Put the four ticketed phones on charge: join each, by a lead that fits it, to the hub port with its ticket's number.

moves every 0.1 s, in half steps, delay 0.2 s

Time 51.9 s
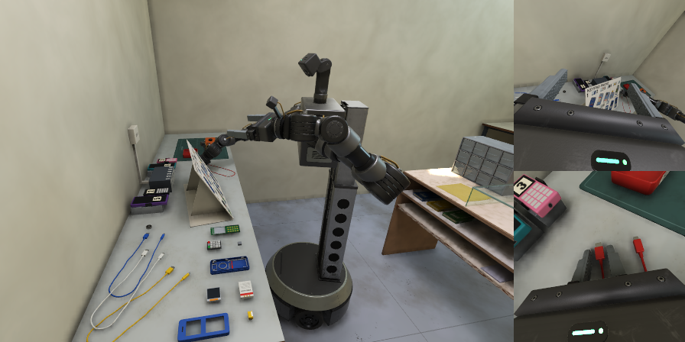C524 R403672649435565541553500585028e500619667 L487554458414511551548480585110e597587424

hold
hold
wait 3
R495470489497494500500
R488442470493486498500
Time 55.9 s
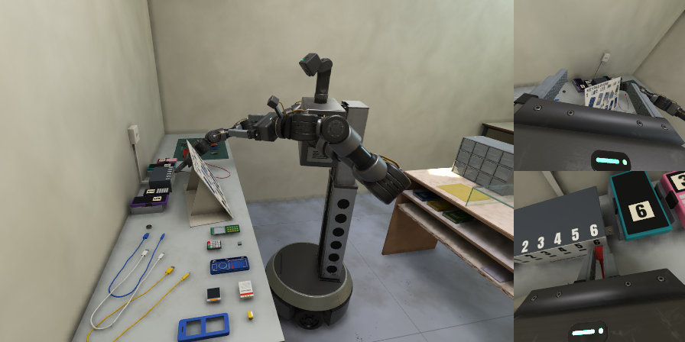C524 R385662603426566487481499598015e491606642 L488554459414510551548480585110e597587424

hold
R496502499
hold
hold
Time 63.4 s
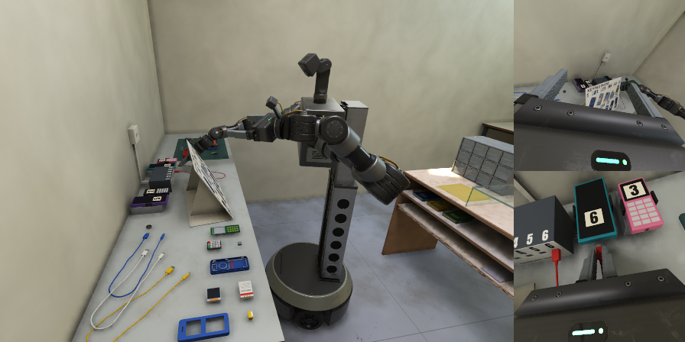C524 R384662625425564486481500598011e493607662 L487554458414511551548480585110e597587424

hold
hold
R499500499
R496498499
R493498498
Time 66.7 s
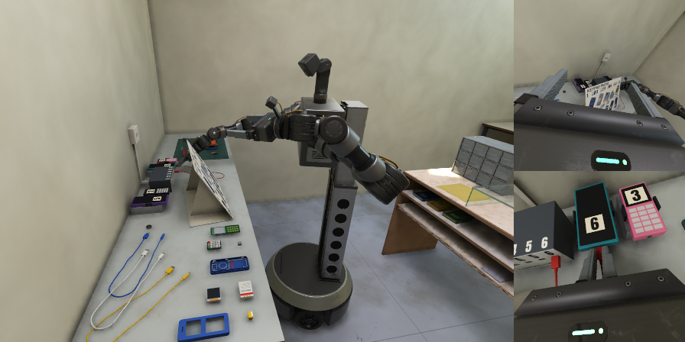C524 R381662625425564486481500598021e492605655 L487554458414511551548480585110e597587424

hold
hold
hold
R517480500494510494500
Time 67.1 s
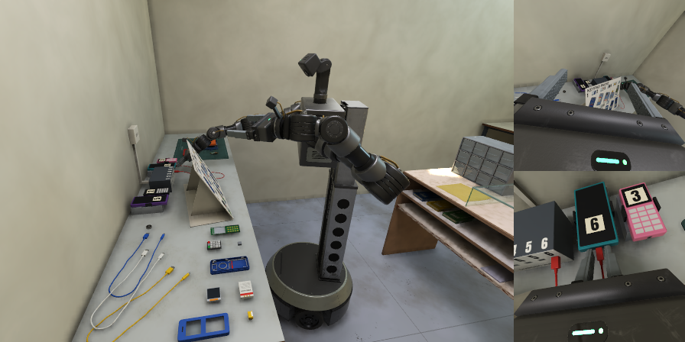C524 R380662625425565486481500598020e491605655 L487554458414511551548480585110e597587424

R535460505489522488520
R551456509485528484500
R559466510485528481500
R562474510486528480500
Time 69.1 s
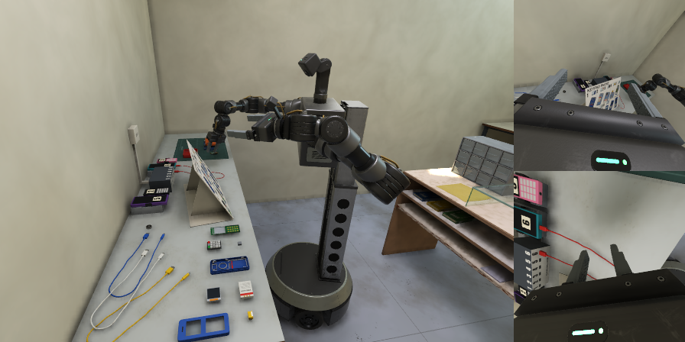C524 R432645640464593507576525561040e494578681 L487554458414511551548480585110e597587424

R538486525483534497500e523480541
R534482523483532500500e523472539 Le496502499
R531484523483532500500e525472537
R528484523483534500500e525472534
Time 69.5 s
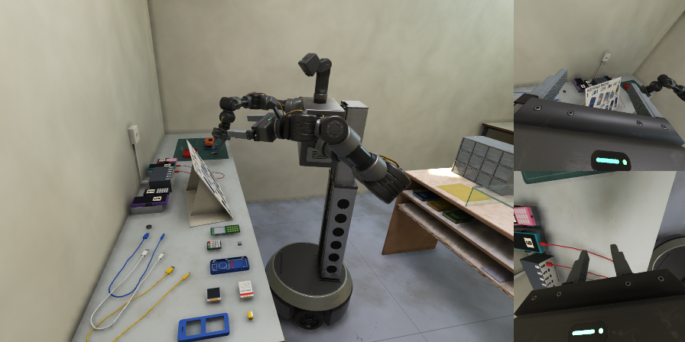C524 R441641645467594504588530536040e499573689 L487554458414511551548480585110e598586424

R528482523484534501500e525470532
R525482523486534503500e525468529
R524482522486534503500e524468524
R522482520487534501500e524472524
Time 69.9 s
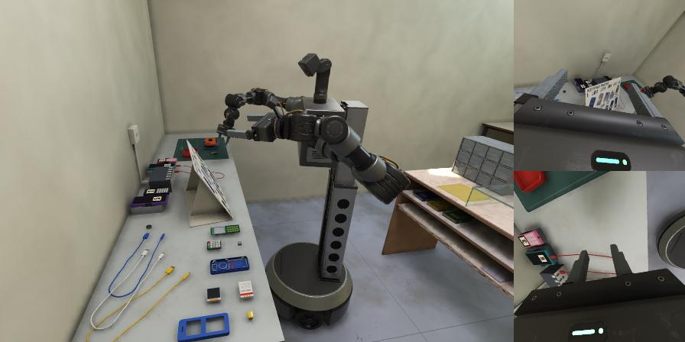C524 R447637651466594501594534506040e506565699 L487554458414511551548480585110e597587424

R519482520487534504500e522472520
R518482519489534505500e522468517
R517482517489534505500e521466513
R517482514490534507500e517470509
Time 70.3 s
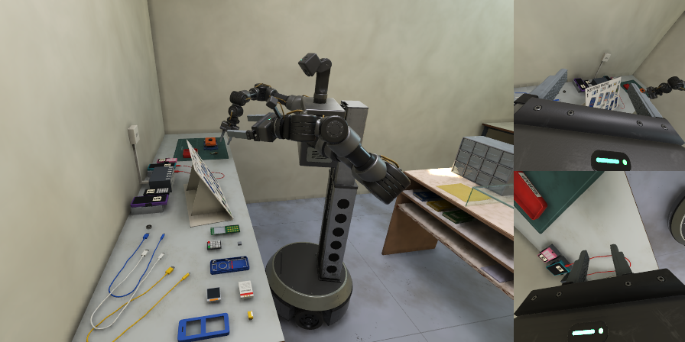C524 R451634655464593501592536482040e509561702 L487554458414511551548480585110e598587424

R517482514491536508500e515466505
R514486512494530508500e511470500
R508492506497516506500e506480497
Re500494497
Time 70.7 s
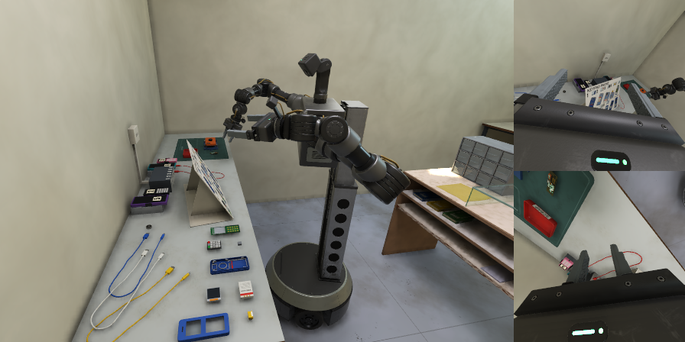C524 R455630658459591504582539457040e513554705 L487554458414511551548480585110e597587424

hold
hold
R500498500 L501498501
R500490500e499490499 L501488501e499490499
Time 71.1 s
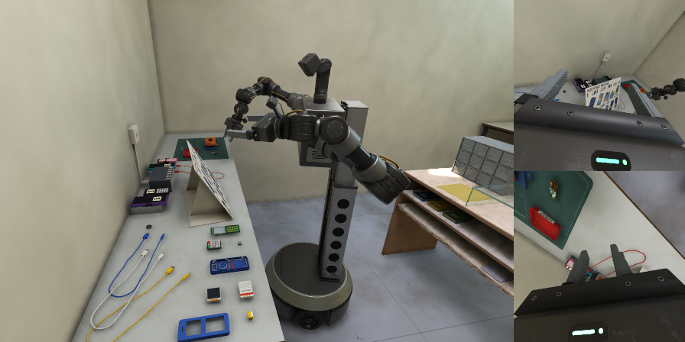C524 R455630658458591505579539453040e514551705 L487554458414511551548480585110e597587424

R500476500e499476499 L500474500e497476500
R500462500e499462499 L500462500e499462499
R501452501e500456500 L500452500e499454499
R501444501e501450499 L500446500e496450499
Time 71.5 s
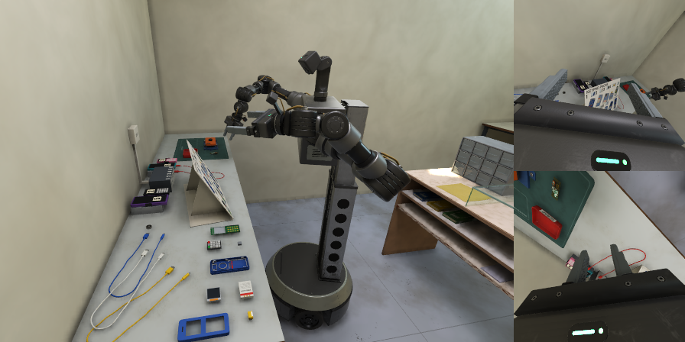C524 R455626658458591505579539453040e514549705 L487550458414511551548480585110e597584424

R500448500e501452499 L500448500e497452500
R500458500e499458499 L500458500e500458500
R500460500e499460499 L500460500e501460501
R500460500e499458499 L500458500e501458501
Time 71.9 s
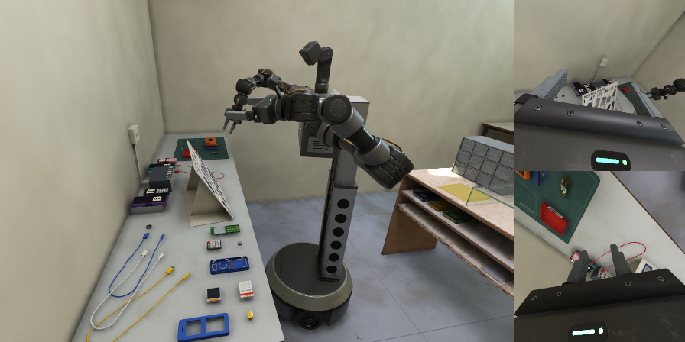C524 R455615658458591505579540453040e515539705 L487539458414511551548480585110e596574424

R501458501e499456499 L501456501e501456501
R501456501e499456499 L501454501e500456500
R500454500e499456499 L500456500e500456500
R500458500e499458499 L500458500e501456501
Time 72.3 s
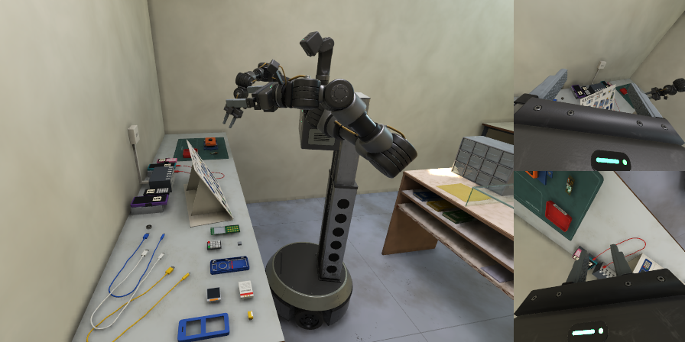C524 R455606658458591505579539453040e514529705 L487530458414511551548480585110e597565424

R500466500e497460500 L500466500e506460503
R500480500e497474500 L500480500e506474500
hold
hold
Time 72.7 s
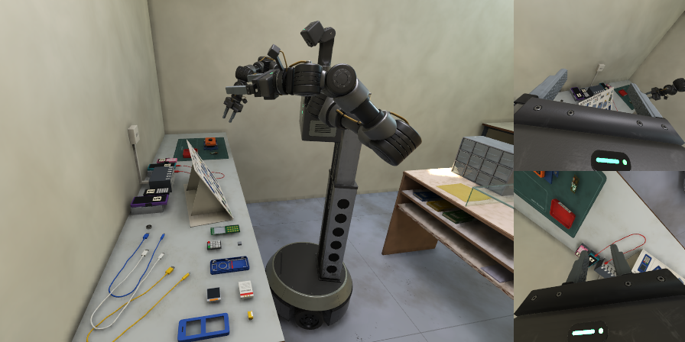C524 R455598658458591505579539453040e514520705 L487522458414511551548480585110e597556424

hold
hold
hold
R501498501
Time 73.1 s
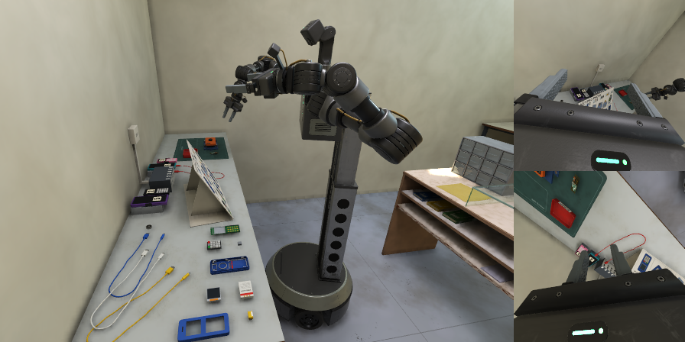C524 R455598658458591505579539453040e514519705 L487522458414511551548480585110e597555424

B502500505
B505500513
B508500523
B511500531
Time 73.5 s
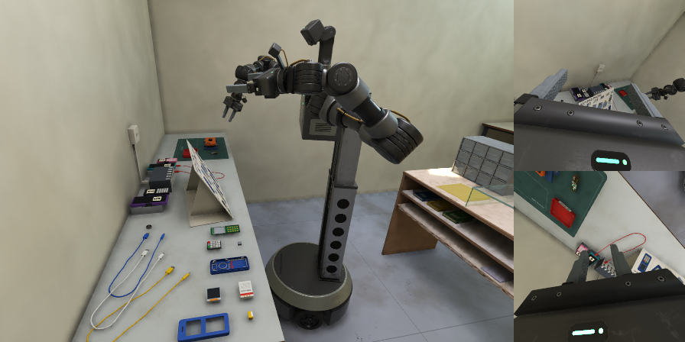C524 R455597657458591505580539454040e514519705 L488521458414511550547480586110e597554424

R496500496 L499502496 B514500538
B517501545
L501500499 B520501551
B522501556
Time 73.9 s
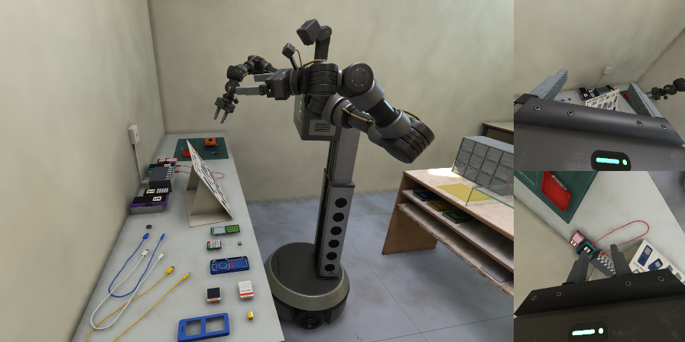C524 R441597643458591501584539462040e498519698 L495522448409511541539480590110e606555426

B524501562
R499500499 B526502569
L500500497 B527502572
B528502575
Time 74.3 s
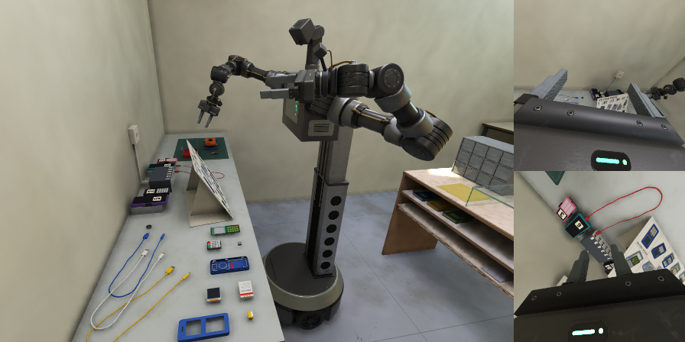C524 R422597616458591493589539478040e469519680 L509521433404511524522480596110e622555431

B530502577
B531502581
L500500500 B531502581
B531503583
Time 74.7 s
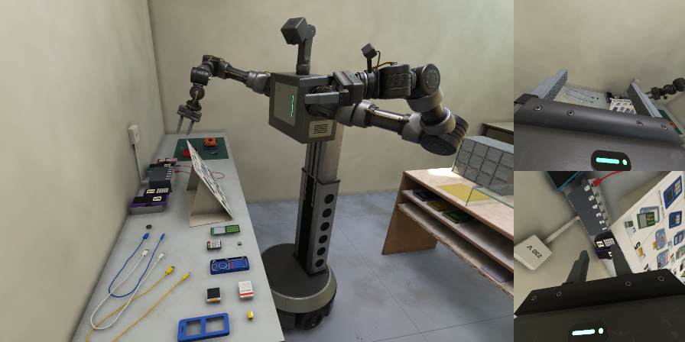C524 R404597575461591484592539499040e436519649 L532521418401511501499480598110e642555442

B532503583
R503498497 B531503581
B530502577
B530502576
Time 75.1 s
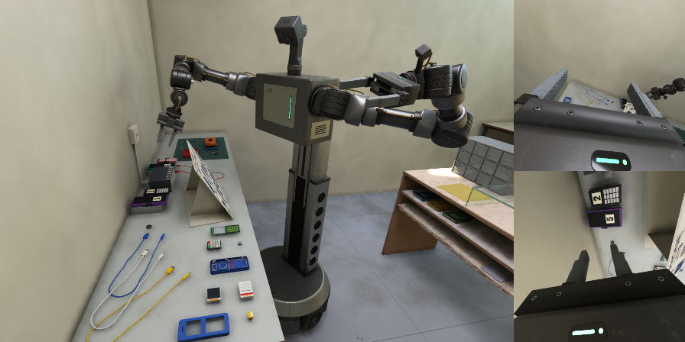C524 R397597528466591474589539522040e409519607 L560521408403511476474480595110e661555459

R500500503 B528502573
B526502570
B525502565
B523502559
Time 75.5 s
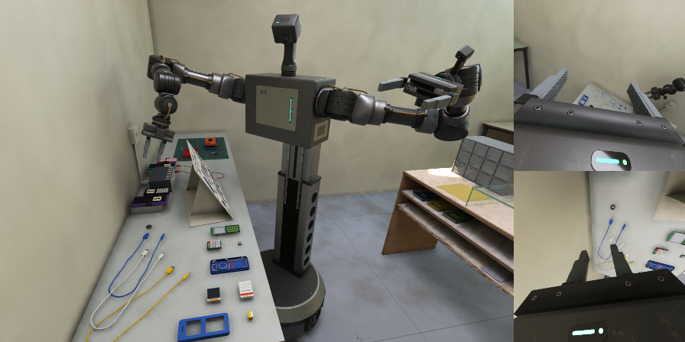C524 R400598484473591467582539542040e394519564 L587522405412511455453480586110e673555478

L500500500 B520502554
B518502546
R499498504 B515501539
L499498501 B512501531
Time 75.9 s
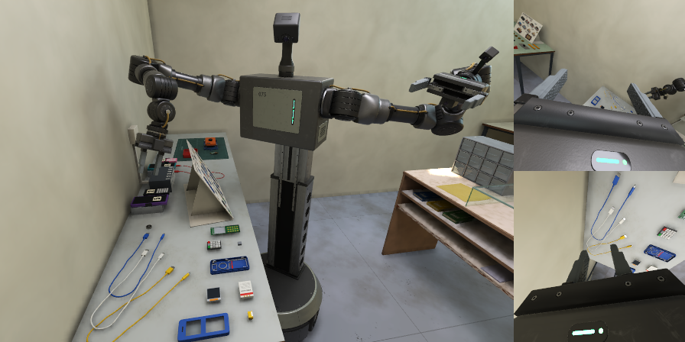C524 R410598452479591463573539556040e389519528 L608522407421511440439480576110e680555495

R499498504500500500500 L497498503 B510501525
B507501519
B503501510
R499500504 L499498501
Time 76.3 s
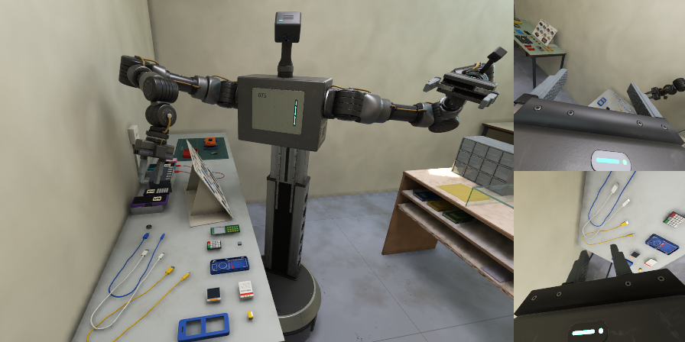C524 R416597437483591462568539562040e389519508 L617522410427511433432480571110e682555505

hold
hold
hold
R500500497 L500502497
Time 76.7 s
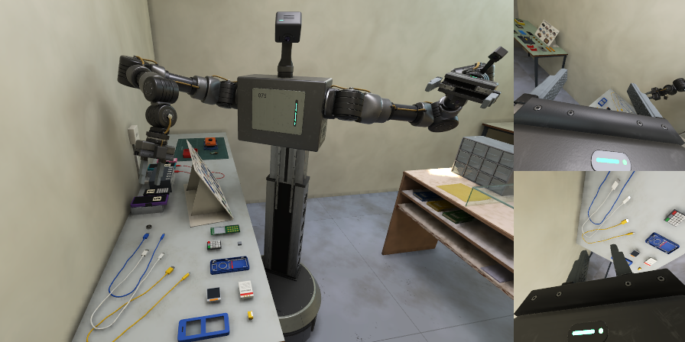C524 R417597436483591461567539563040e389519505 L618521410427511432432480570110e682554506

hold
hold
hold
R499528499506514494500 B500500500
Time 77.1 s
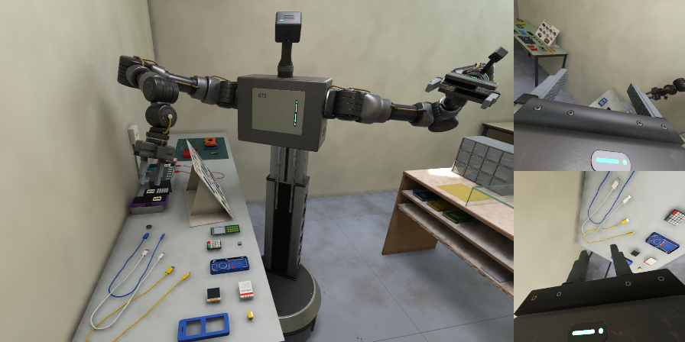C524 R417597435483591461567539563040e389519505 L618522410428511432431480570110e682554506

R497556497510526490500
R499572496513532488500
R499572496513532488500
R497574497513534488500
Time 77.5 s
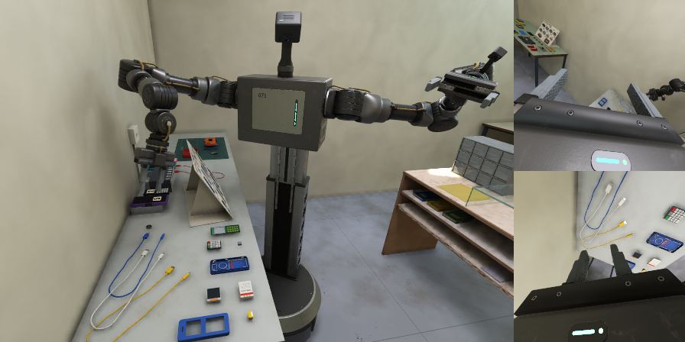C524 R417605435483593468576533556040e390522502 L618521410428511432431480570110e682554506

R496574499513534488500
R497574500513534488500e515540472
R499574499512534489500
R496574499512534489500
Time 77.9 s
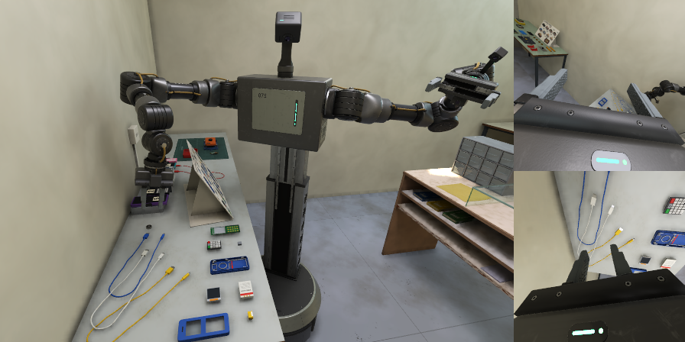C524 R416621434486597482590520538040e393532494 L618521410428511432431480570110e682554506

R496574499512532489500
R496574499511532492500
R497576500511534492500
R497576500510534490500
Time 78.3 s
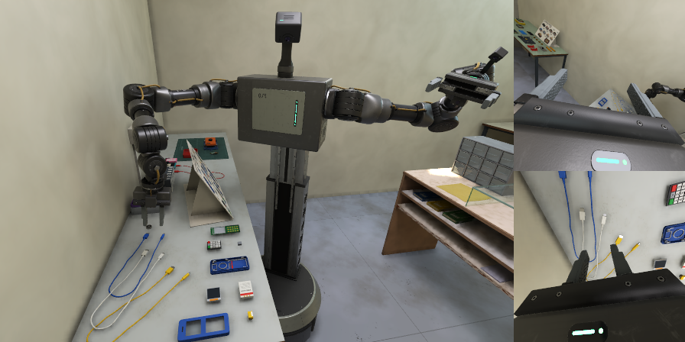C524 R416637434491599494598510515040e397542489 L618522410428511432431480570110e682554506

R497578503509534489500
R499576504507530490500
R499570501506526492500e523546489
R500542500
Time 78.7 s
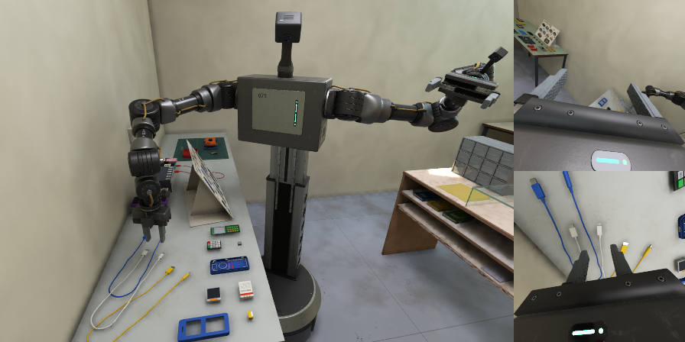C524 R415654434498600503600503491040e402555484 L618522410428511432431480570110e682554506

R500514500500504500500
hold
R501498501500500500500
hold
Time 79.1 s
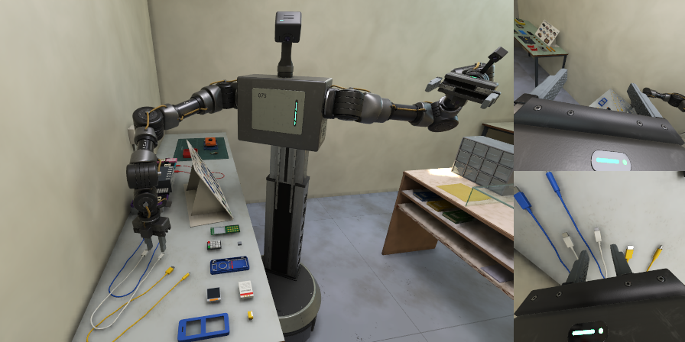C524 R415661434501600505598500482040e405561483 L618522410428511432431480570110e682554506

R499502501500500500484
R500520508500502500500
R503536514500506500500
R501542516
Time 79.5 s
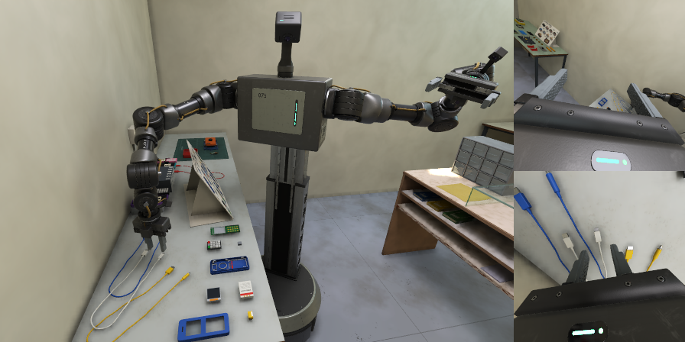C524 R415662435501600505598500482040e405561483 L618522410428511432431480570110e682554506

R501540513500504500500
R500536508
R500528503
R500518500
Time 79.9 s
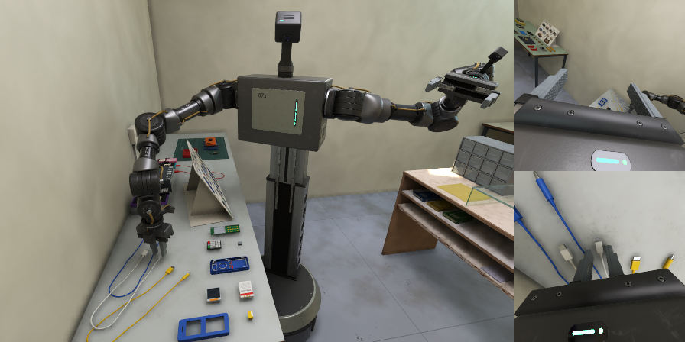C524 R415670438501600505598500478024e405567484 L618521410428511432431480570110e682554506

R501510501
hold
R500500500
hold
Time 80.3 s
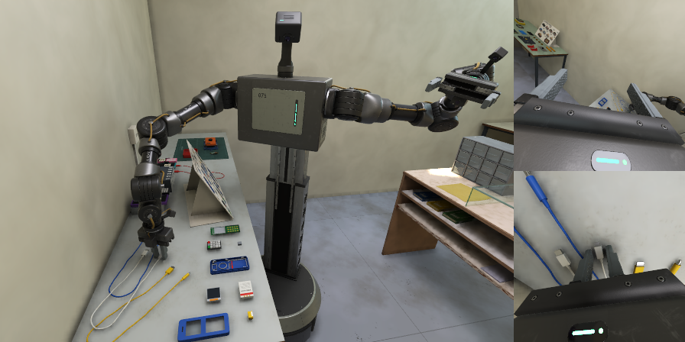C524 R416674438501600505598500478024e407570484 L618522410428511432431480570110e682554506

R500500500499500499476
hold
hold
hold
hold
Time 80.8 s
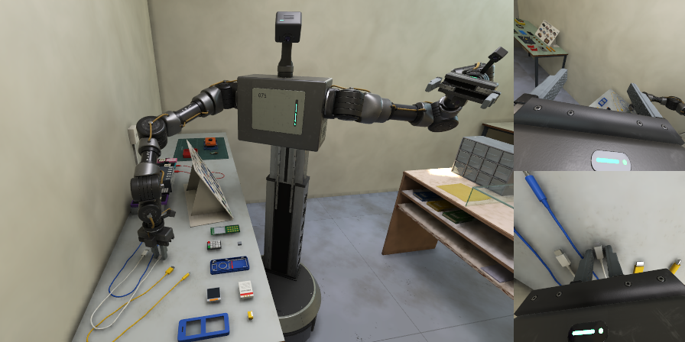C524 R416674438501600505598500478016e406570484 L618522410428511432431480570110e682554506

hold
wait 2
R506472509500488500500
R512444519496476499500
R519436529493468498500e453446532
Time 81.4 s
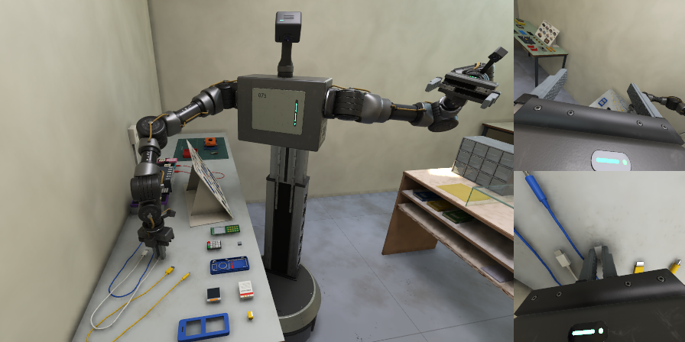C524 R416674438501600505598500479011e406570484 L618522410428511432431480570110e682554506

R526442539492466497500
R529448544492464494500
R529456547493464493500
R527462549494464491500
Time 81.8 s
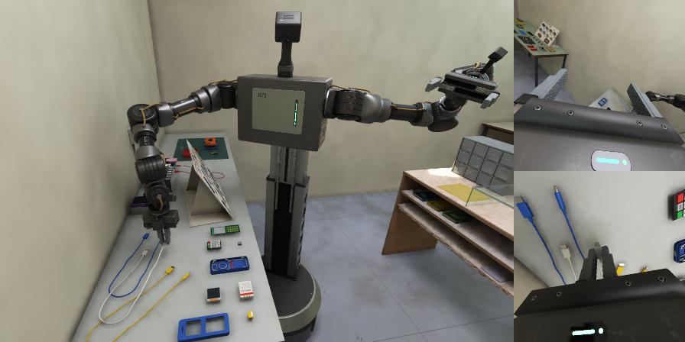C524 R420661445502600499600498503011e397560490 L618521410427511432431480570110e682554506

R525466551496462493500
R519470554496462493500
R514474558497464494500
R510478560497464494500e474480542
